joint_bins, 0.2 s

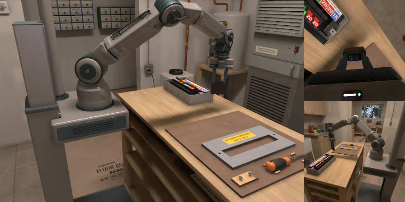R joints 28 50 37 75 -31 65 -41, 675 -73 160, 1 0 -100, 80 -60 1, 41. Torso joints 529. Base. Camera -120 -970 521, 39 84 -38, 91 -42 0

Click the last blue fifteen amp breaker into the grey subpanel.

119 123 138 145 121 122 103 3 128 128 128 128
